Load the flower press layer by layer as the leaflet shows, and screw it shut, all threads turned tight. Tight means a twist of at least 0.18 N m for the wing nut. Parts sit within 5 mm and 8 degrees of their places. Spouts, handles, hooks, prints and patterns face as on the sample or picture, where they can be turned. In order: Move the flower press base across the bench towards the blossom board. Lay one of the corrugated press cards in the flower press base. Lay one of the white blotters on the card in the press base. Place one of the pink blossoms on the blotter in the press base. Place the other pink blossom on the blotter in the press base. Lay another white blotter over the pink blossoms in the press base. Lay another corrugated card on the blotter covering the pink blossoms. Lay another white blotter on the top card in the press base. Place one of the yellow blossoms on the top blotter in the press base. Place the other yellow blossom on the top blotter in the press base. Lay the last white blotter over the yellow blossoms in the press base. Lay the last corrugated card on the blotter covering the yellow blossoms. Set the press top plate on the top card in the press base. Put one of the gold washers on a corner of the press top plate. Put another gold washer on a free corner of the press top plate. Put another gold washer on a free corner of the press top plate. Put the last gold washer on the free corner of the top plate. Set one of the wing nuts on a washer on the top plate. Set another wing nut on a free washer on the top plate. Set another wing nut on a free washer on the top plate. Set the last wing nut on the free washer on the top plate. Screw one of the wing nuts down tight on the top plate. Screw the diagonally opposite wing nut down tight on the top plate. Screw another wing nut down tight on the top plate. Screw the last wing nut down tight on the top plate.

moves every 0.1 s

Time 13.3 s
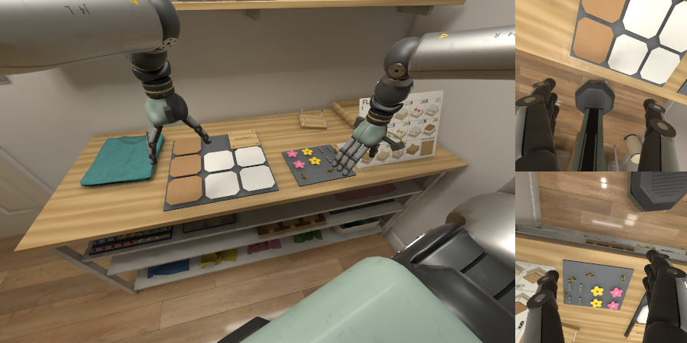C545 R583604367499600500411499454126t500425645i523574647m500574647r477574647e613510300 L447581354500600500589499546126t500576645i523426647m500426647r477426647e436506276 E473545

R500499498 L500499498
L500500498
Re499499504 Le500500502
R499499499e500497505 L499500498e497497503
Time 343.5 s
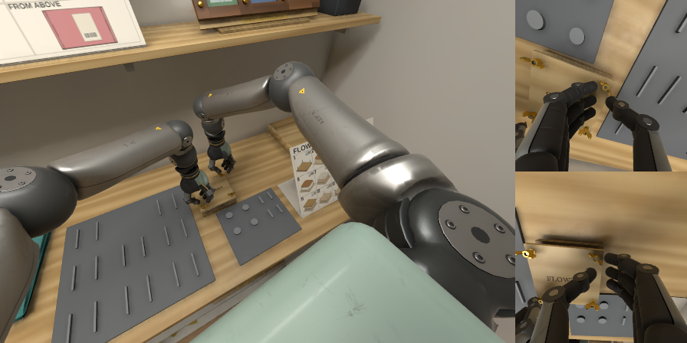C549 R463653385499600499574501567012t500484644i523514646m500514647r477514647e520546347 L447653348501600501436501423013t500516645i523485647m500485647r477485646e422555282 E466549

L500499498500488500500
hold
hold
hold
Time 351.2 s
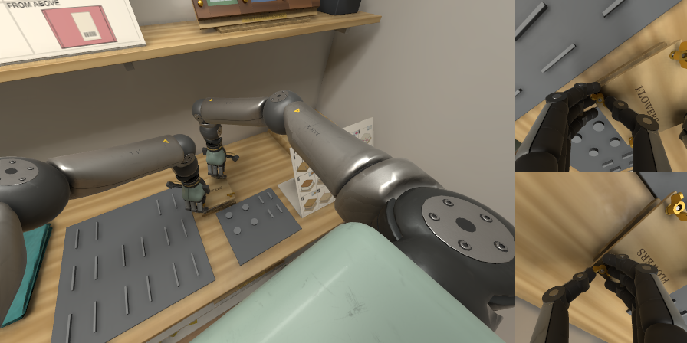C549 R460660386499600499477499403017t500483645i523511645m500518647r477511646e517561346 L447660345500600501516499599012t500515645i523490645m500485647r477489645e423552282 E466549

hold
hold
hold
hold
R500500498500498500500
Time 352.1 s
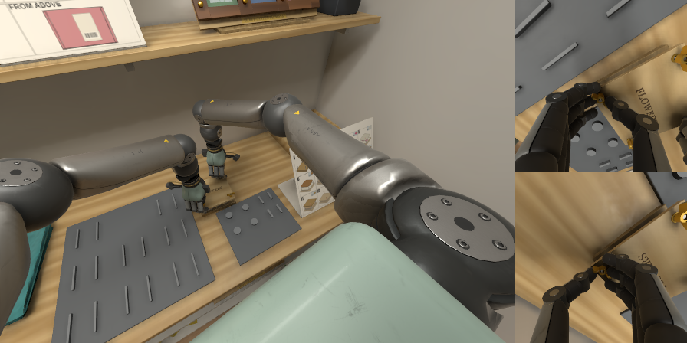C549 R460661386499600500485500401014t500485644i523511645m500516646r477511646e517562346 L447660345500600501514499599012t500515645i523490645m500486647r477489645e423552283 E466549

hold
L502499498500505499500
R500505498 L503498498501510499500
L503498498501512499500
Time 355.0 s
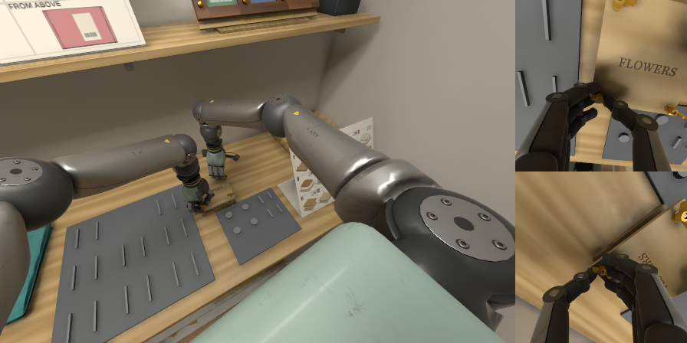C549 R460661386499600500487499401014t500485644i523511645m500516646r477511646e516563346 L447660345500600501583499556014t500515645i523489646m500483648r477489645e423552283 E466549

R499497498500472500500t500504499i500501501m500495500 L500497498500473499500t500498499i500499500m500505498r500499501
R500491498500462500500i500500501 L500492498501463499500t500501500i500497501m500502499r500497501
R500484498501461500500t500501500i500500501m500497500 L499485497501461500500t500502500m500501499
R502481497501476500500t500496501i500503501m500499500r500503501 L499483496500473500500i500497500
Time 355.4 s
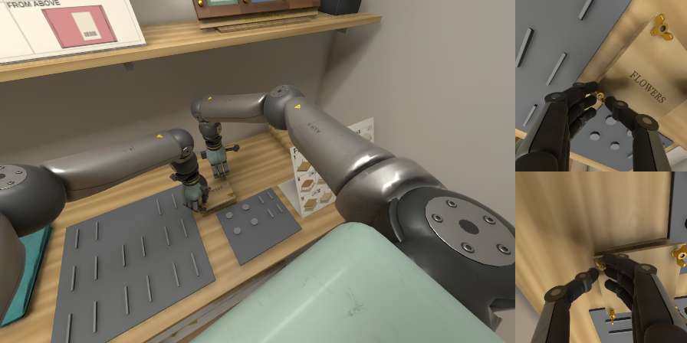C549 R459656386499600500539500408008t500488644i523512646m500513646r477511646e518558347 L448656344501600501542498591012t500515645i523487647m500486647r477486646e420553281 E466549

R504482494m500501500 L497485497500488500500
R506489488500501500500t500497501 L493490498500496500500
R504496490i500501500
hold
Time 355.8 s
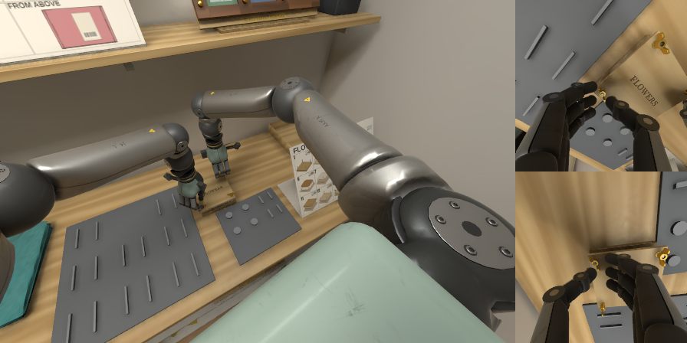C549 R461653383499600500540500408012t500484645i523514647m500514647r477514646e522554349 L446652344501600501536499593013t500516645i523485646m500486647r477486646e418552280 E466549

hold
R505495488500501500500 L492497498500498500500
R510492476500503500500e519493506 L485496497500496500500
R515493467500505500500e523488505 L477496496500495500500
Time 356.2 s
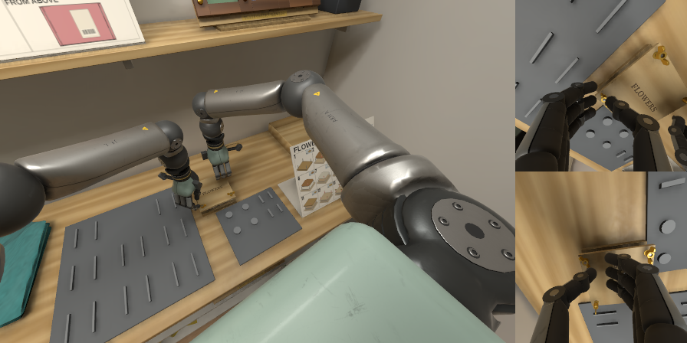C549 R464649376499600500537500407012t500484645i523514647m500514647r477514646e527550350 L441650344501600501532499595013t500516645i523485646m500486647r477486646e416550279 E466549

R516497461500505499500e521488504 L473497495500494500500
R510499459500506500500e514494502 L469498495500494500500
R501500459499507500500 L468500495500494500500
R489500464499506500500 L468500496500494500500
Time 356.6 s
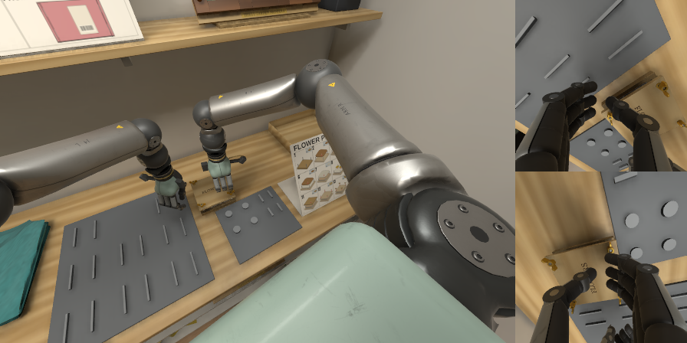C549 R467648361499600500529500404012t500484645i523514647m500514647r477514646e535547351 L429649343500600501525499597013t500516645i523485646m500486647r477486646e408549276 E466549

R477499469500505500500 L469499496500494500500
R471500473500506499500e467496493 L469500495500494500500
R468500477500505500500e464494491 L469500494500494500500
R467499479500505500500 L469499495501494500500
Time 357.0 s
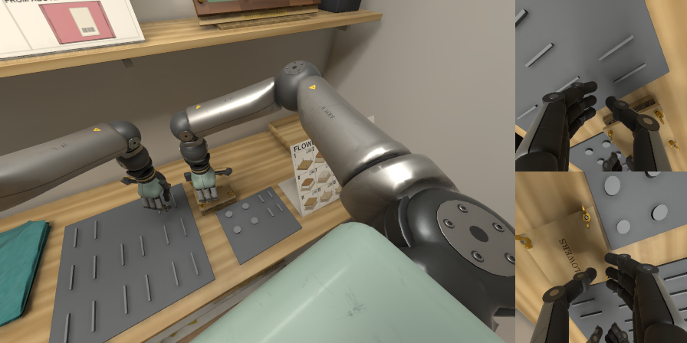C549 R454649349499600500521500402012t500484645i523514647m500514647r477514646e524547349 L414650341500600501514499599013t500516645i523485646m500486647r477486646e403551273 E466549

R467499479500505500500 L469499495501494500500
R468500479500505500500 L470500495500494500500
R467499480500505500500 L470499496500494500500
R468499480500504500500 L472499496500495500500
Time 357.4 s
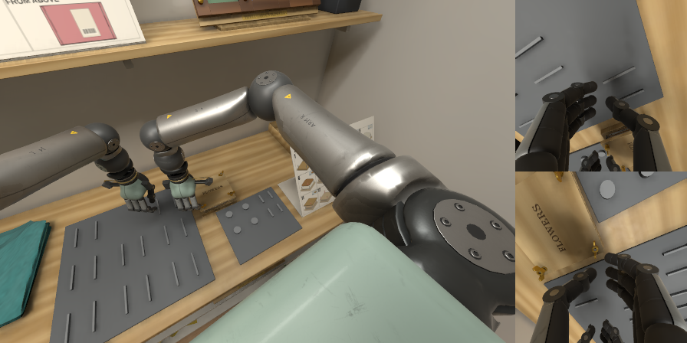C549 R439650340500600499513499401012t500484645i523514647m500514647r477514646e509549343 L400650340501600501505499600013t500516645i523485646m500486647r477486646e399551270 E466549

R469499480500504501500e469499483 L474498496500495500500
R476499483500504501500e474494484 L480498496500496500500
R484499489500503500500e480496486 L485499497500497500500
R492499494e489500492 L493499498
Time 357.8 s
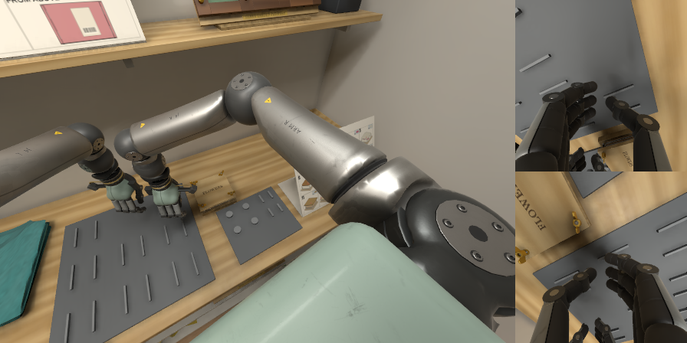C549 R429648334500600499508499400012t500484645i523514647m500514647r477514646e498546337 L392649339501600501500499600013t500516645i523485646m500486647r477486646e397550269 E466549

hold
hold
L502500499500500501500
hold
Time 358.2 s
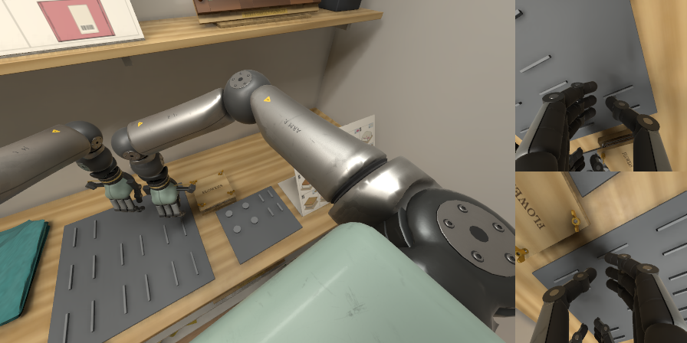C549 R429648334499600499508499400012t500484645i523514647m500514647r477514646e497546336 L392649339501600501500499600013t500516645i523485646m500485647r477486646e397551268 E466549

hold
hold
R501500500
R502500501 L502499498
hold
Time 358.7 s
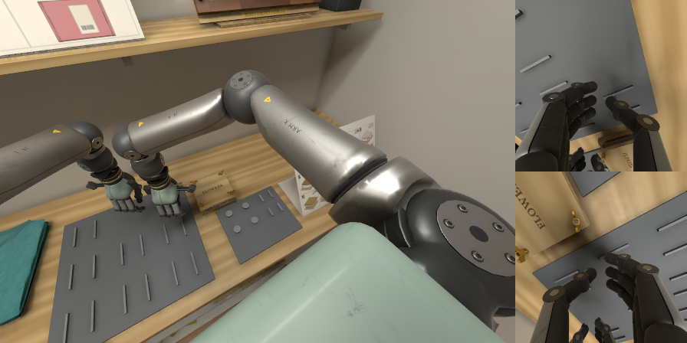C549 R429648334499600499508499400012t500484645i523514647m500514647r477514646e498546336 L392649339500600501500499600013t500516645i523485646m500485647r477486646e397551268 E466549

hold
L501499499
hold
B500496495
B500485481
B499472463
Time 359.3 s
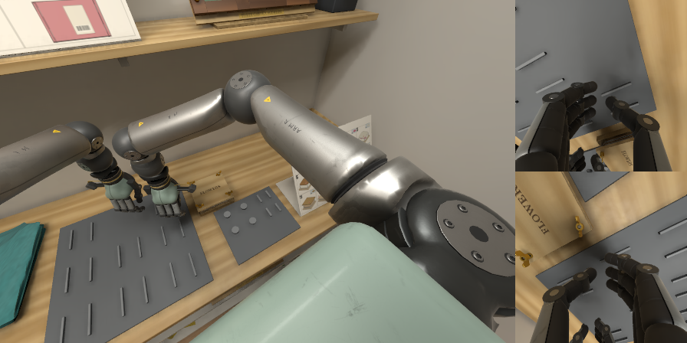C549 R430648335500600499508499400012t500484645i523514647m500514647r477514646e500546338 L393649340501600501500499600013t500516645i523485646m500485647r477486646e399551270 E466549

B498462450
B498458445
B499463452
B499473466
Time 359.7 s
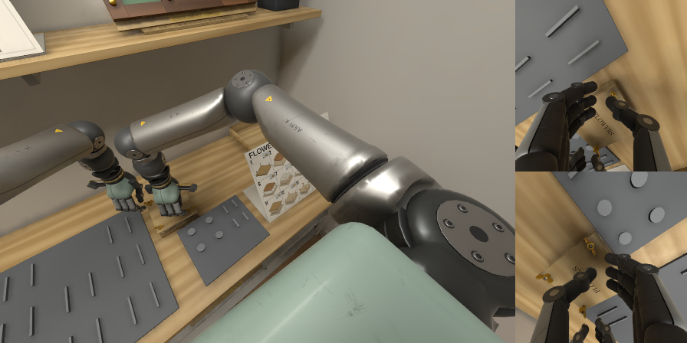C549 R429648334499600498508499400012t500484645i523514647m500514647r477514646e496546335 L392648339500600500500500600013t500516645i523485646m500485647r477486646e396550267 E466549

B500489485
hold
hold
hold
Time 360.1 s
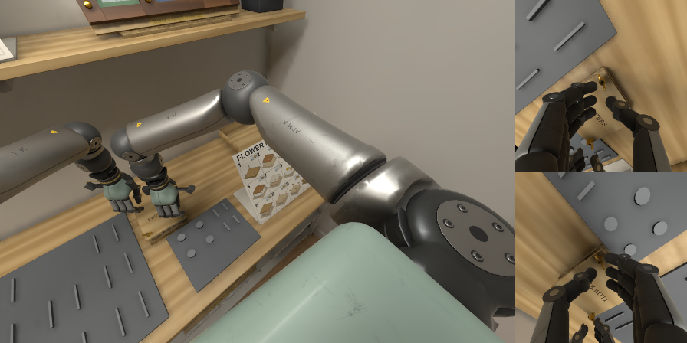C549 R429648334500600499508499400012t500484645i523514647m500514647r477514646e498546337 L391649339501600501500499600013t500516645i523485646m500485647r477486646e397551269 E466549

hold
hold
hold
hold
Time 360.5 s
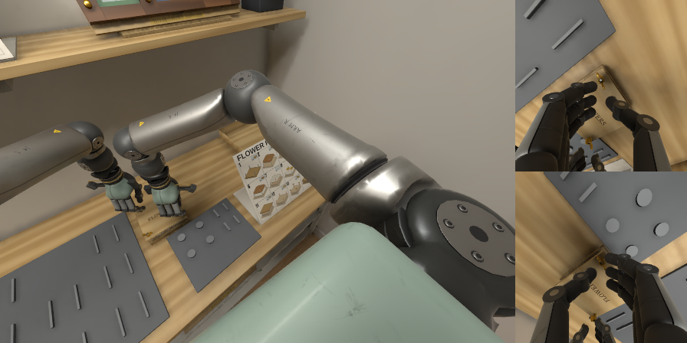C549 R429648334499600499508499400012t500484645i523514647m500514647r477514646e497546336 L392649339500600501500499600013t500516645i523485646m500485647r477486646e397551268 E466549

hold
hold
hold
hold
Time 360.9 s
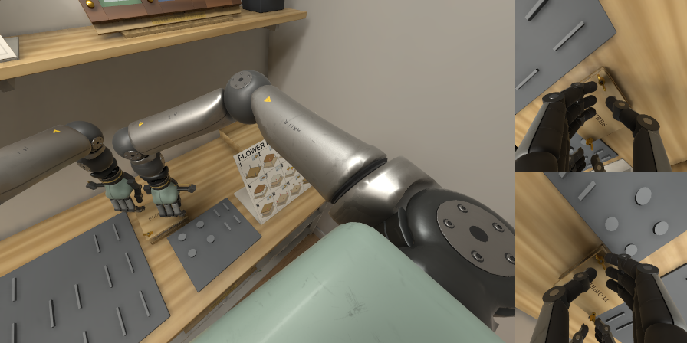C549 R429648334499600499508499400012t500484645i523514647m500514647r477514646e498546337 L392649339500600501500499600013t500516645i523485646m500485647r477486646e397551269 E466549

hold
hold
hold
R501504499500501500500 L493503498
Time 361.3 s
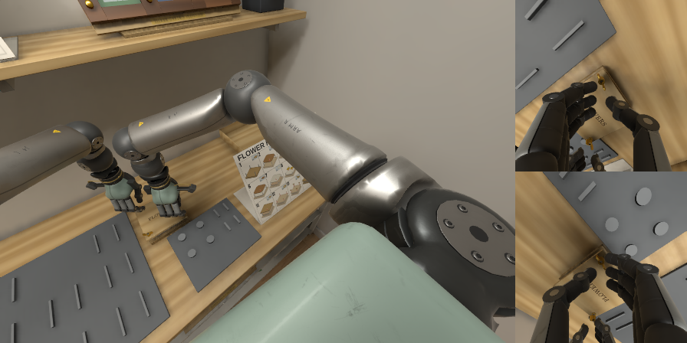C549 R429648334499600499508499400012t500484645i523514647m500514647r477514646e498546336 L392649339500600501500499600013t500516645i523485646m500485647r477486646e397551269 E466549

R502510499500502500500 L486508499
R502512499 L489510499
R501511499 L497510499
R501510499 L501510498
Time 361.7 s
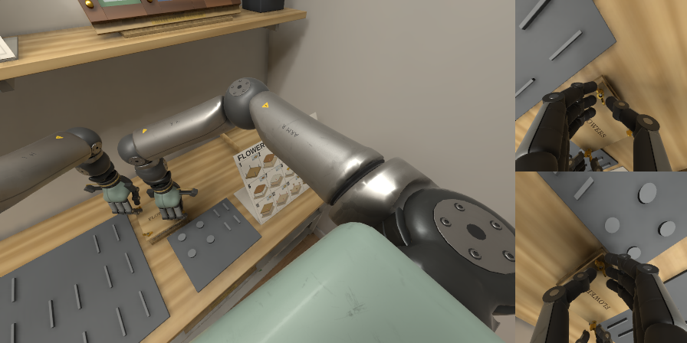C549 R429653334500600499506499400012t500484645i523514647m500514647r477514646e497550336 L387653339500600501500499600013t500516645i523485646m500485647r477486646e398554269 E466549

R501508499500503501500 L502508498501503500500
R501505499500521501500 L501504499501515500500
R501501499500539500500 L501501498500529501500
R501499499500547500500e499511500 L502499499500535501500
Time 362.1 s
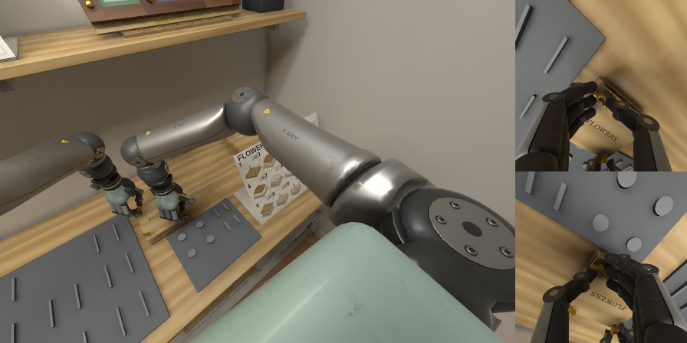C549 R429656334499600499467499406012t500484645i523514647m500514647r477514646e498554337 L388656339500600501530499596013t500516645i523485646m500485647r477486646e399554270 E466549

R501499500500549500500e497505499 L501499499500536500500
R501499499500549500500e497500498 L501499498500536500500
R501499499500548500500e498501498 L501498498500536500500e504501503
R501499499500549500500e498500499 L501499498500536500500e504505503
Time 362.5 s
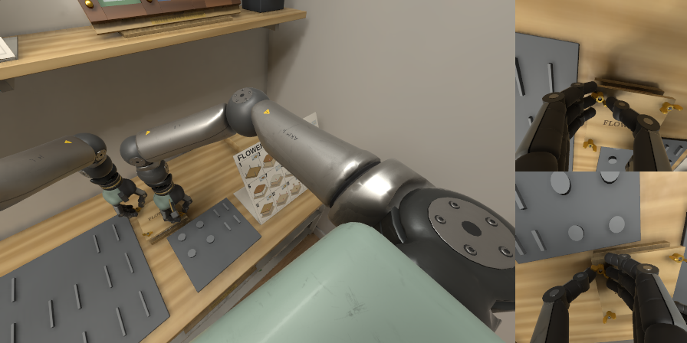C549 R429656334499600499417499444013t500484645i523514647m500515647r477514646e498555337 L388656339500600501570499571014t500516645i523485646m500485647r477486646e399551270 E466549

R501499499500550500500 L501499499500536500500m500501500
R501498498500548501500 L501499499500536501500
R501498498500542501500 L501498499501530501500
R501496499500504500500 L501496499501496500500
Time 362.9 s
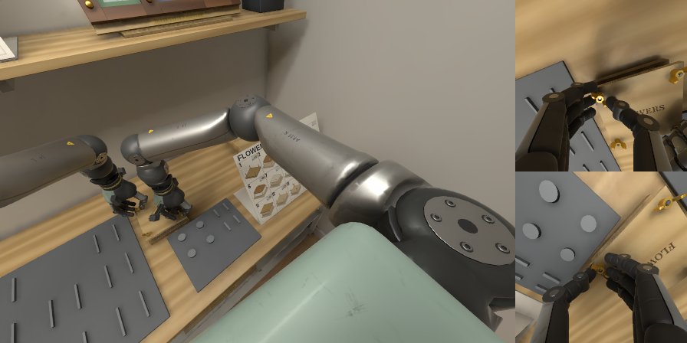C549 R429656334499600499401499512014t500483645i523514647m500515647r477514646e499558337 L388656339500600501596500527014t500516645i523485646m500485647r477486646e399549270 E466549

R501494499500463500500 L501494499500460499500m500502499
R501491500501445500500 L501491498500444499500
R502491500501441499500e494479497 L501490498500441500500m500501500
R502493499500443499500e493478495 L501493498500443500500
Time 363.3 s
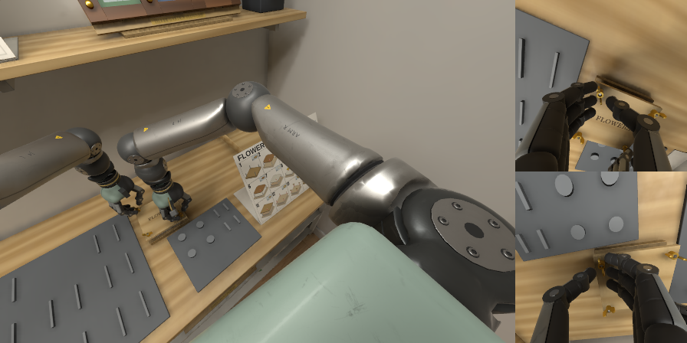C549 R429652334499600500423499436013t500484645i523514647m500515647r477514646e498552337 L388652339500600502544498590013t500516645i523485646m500486647r477486646e398552269 E466549

R501495499500444500500 L502496498500444499500m500499500
R501497499500443500500 L501498498500443499500
R501499499500442499500 L501499498499442500500
R501500500500441500500e492484492 L501499498499441500500
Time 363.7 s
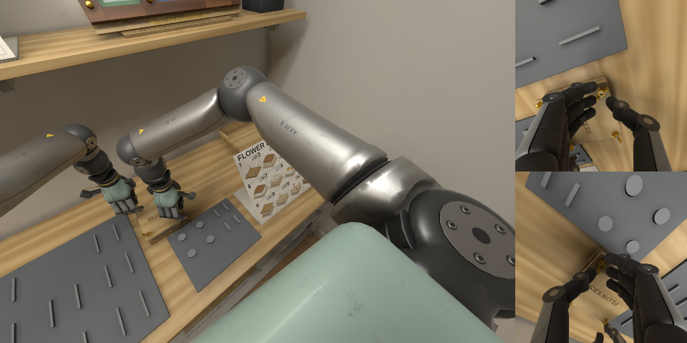C549 R429652334499600499488499401013t500484645i523514647m500515647r477514646e496544335 L387652339500600501470499595013t500516645i523485646m500485646r477486646e397557269 E466549

R501499500500441500500 L502499499500441500500
R502498499500442500500 L502499498500442500500
R502499499500443500500 L502499498500443500500e505504503
R501500500500443500500 L501499498500443500500
